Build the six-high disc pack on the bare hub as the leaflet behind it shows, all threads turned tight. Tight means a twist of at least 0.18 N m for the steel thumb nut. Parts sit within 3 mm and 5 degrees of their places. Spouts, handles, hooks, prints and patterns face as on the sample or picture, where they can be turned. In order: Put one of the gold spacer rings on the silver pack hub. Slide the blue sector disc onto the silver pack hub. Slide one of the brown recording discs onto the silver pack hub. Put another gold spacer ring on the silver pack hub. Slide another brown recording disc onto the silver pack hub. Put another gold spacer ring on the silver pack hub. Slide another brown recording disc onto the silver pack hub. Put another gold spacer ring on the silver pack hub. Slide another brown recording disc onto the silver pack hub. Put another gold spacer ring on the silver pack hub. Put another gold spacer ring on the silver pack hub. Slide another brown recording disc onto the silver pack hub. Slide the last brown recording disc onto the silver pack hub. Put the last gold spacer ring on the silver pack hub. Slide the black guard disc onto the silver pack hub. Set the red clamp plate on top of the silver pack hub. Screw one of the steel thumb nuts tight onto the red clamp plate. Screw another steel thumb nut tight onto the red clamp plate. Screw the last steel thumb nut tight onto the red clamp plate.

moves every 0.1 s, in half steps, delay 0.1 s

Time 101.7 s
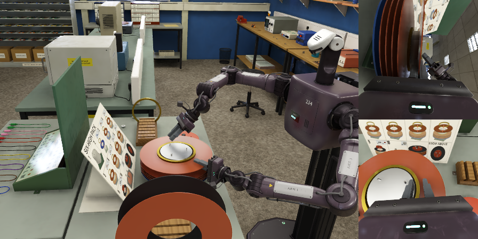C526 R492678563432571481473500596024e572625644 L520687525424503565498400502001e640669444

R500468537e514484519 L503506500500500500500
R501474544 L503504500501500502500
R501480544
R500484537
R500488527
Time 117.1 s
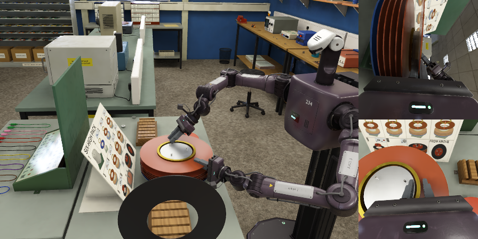C526 R492682562432570481473500596024e572629644 L520685525424501565500400501001e640669444

R503492500 L503494500504500502500
R503486500 L503498500503500500500
R504478502 L503500500500500500500
R504472505 L502502499497500500500
R502466513 L502502499497500500500
R501466524 L503500500500500500500
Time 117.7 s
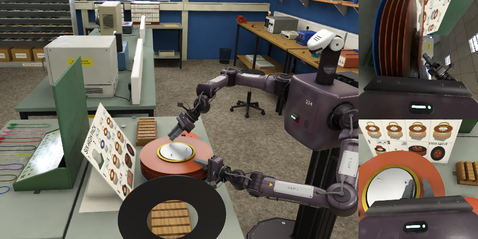C526 R492677563432570481473500596024e573627645 L520687525424505565496400504001e639668443

R500470537
R502474546 L503496500502500503500
R501480544
R499484538
R499490526
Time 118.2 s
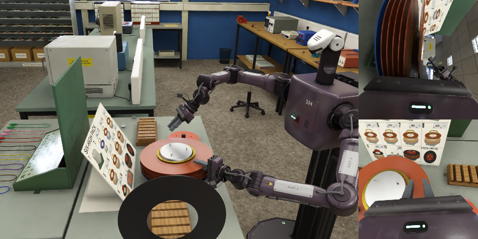C526 R491671573432570481473500596024e577625651 L520687525424507565495400505001e639668443

R502492516
hold
hold
hold
L502496499500500500514
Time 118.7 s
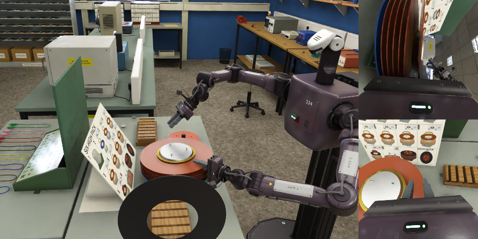C526 R491670577432570481473500596024e579625653 L520687525424506565495400504001e639668443

hold
hold
hold
hold
hold
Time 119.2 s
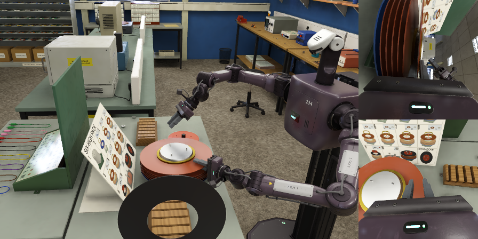C526 R491670577432570481473500596024e579625653 L520687525424507565495400505013e639667443

L504498499
hold
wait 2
R507504510502498499526 L511498492
R512512523502492496500 L521498485
R523526548506484491500 L531498475
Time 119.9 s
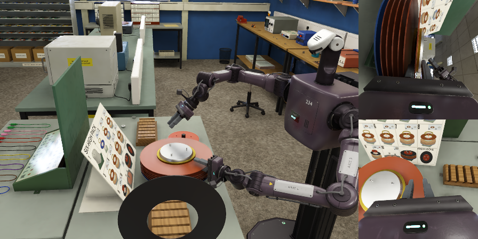C526 R491670578432571481472499596024e579625654 L521687524424506565495400504016e640667443

R535538571509478486500e541500542 L542498466
R540548585510474483500e548498541 L551500457
R541550589509470481500 L556504451
R541554589510470480500 L550502443492500499500e545466464
R541554589512470479500 L541494437483500498500e537452463
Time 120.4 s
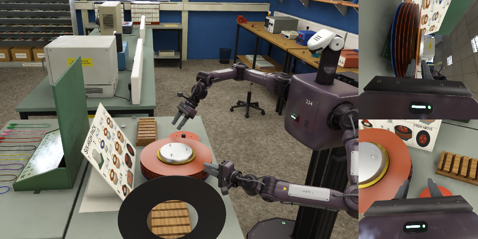C526 R500683600450582473449498586050e594626667 L533688513424507565495400505015e654662433

R539554586511472482500 L527482435476502498500
R536554578509476486500 L516472434470504497500
R526546555507482490500 L506458431465502496500
R517536532504490492500 L500450430463502497500
R508528514502496496500 L496444428463502497500
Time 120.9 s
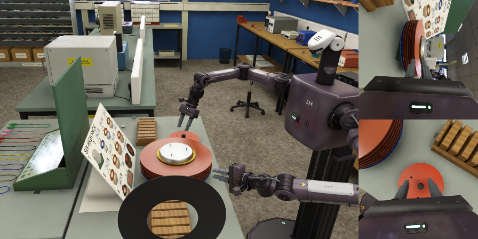C526 R508697619467590471432499573050e599627670 L538682497425524562493405529015e660649426

R502522503 L492444426465502496500
R502514499 L491440424465502496500
R502508499 L491438427462502496500
L491436427462502496500e473458497
L490438426465502496500e470460500
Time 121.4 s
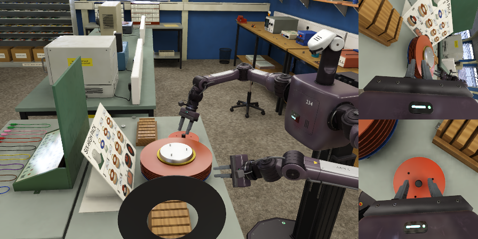C526 R509703621470591471431500572050e598628669 L536664475428549549491423563015e659634423

L488436424465502496500e465464503
L488436427463502497500e459464505
L488438427462500496500e456458508
R502498499 L488438427462500496500e456456511
L488438427463502497500e456452515
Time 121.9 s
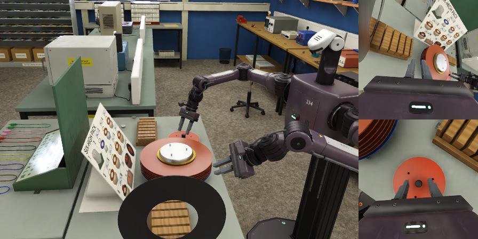C526 R509703620469591471431500572050e598627669 L532647454430565530490450586015e650623425

L486442428465502496500
L485444429464502495500
L483450433464502495500e459438525
L480460435465502496500e467434527
L476470441466502495500e469434533
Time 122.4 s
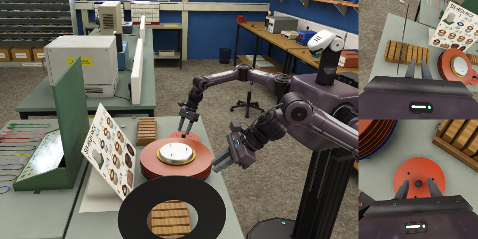C526 R509703620470591471431500572050e598628669 L527633436433574510491478597015e642611429

L469492451472500496500e465454533
L461512464479500498500
L453542477
L449560488497500500500
L454560495
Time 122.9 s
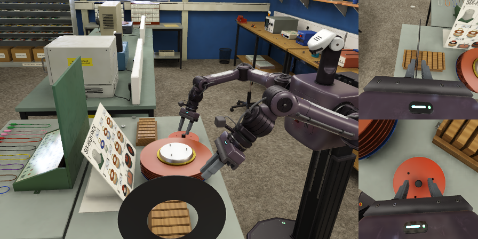C526 R509703621469591471431500572050e598628669 L517634424436577494492501600015e632602436

L462548499
L474534499
L484522499
L496512498
L502502499
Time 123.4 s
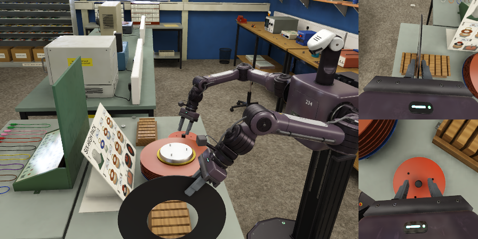C526 R509703621470591471431500572050e599628669 L507646423436577494492501600015e624607441

hold
hold
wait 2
L503500500
L506502501
L506502501
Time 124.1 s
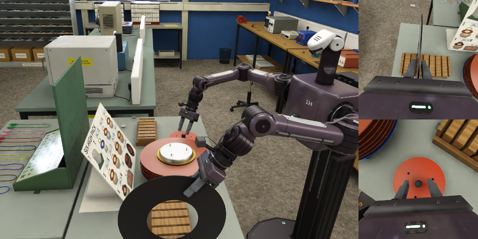C526 R509703621470591471431500572050e599628669 L507647423436577494492501600015e624607441

hold
hold
R504506499 L503498500500500500484
R504516499
R503526500
R504532502 L504500499
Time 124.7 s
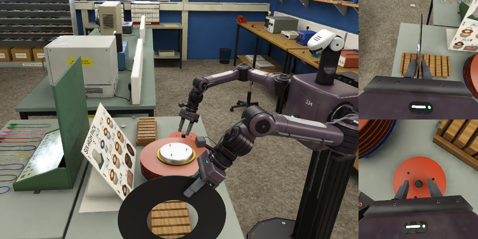C526 R509705620469591471431500572050e599628669 L507647423436577494492501600015e624607441

R504528502
R503520500
R502508499
hold
hold
